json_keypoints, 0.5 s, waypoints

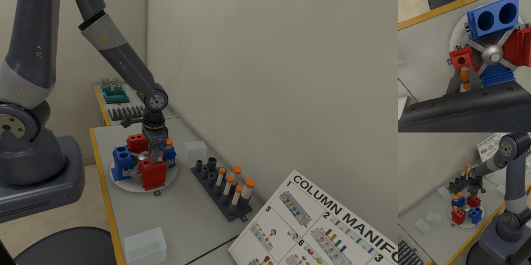R 388 -64 927, 1 0 -100, 0 100 0, 20. Base. Camera 195 -583 1363, 50 70 -50, 85 -50 15
{"arm": {"points": [387.7, -63.5, 1046.5, 388.4, -83.8, 926.5, 388.4, -43.5, 926.5]}, "base": [0.0, 0.0, 0.000]}

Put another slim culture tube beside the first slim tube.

{"arm": {"points": [388.2, -63.1, 1045.2, 388.9, -90.0, 925.2, 388.8, -36.8, 925.1]}, "base": [0.0, 0.1, 0.000]}
